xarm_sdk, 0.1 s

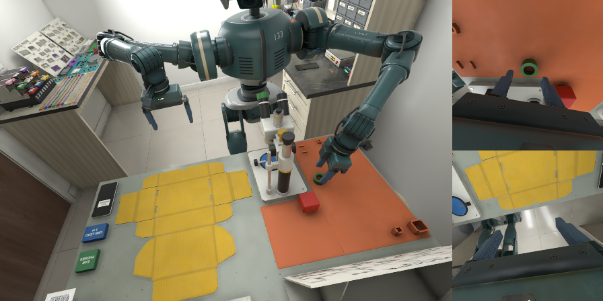R 320 -358 246, 0 0 -100, 0 -100 0, 110. L 503 100 50, -7 -25 -96, 97 -26 0, 58. Base. Camera 897 -208 667, -69 0 -73, 15 98 -14
right.set_servo_cartesian([320.1, -358.2, 245.8, 180.0, 0.0, 0.0])
right.set_gripper_position(850)
left.set_servo_cartesian([502.7, 100.0, 49.5, -179.7, 15.2, 75.0])
left.set_gripper_position(447)
base.move(0.0, 0.0, 0.0)

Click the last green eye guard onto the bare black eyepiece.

right.set_servo_cartesian([319.9, -358.1, 245.9, 180.0, 0.0, 0.0])
left.set_servo_cartesian([503.9, 99.4, 46.1, -180.2, 15.2, 74.9])
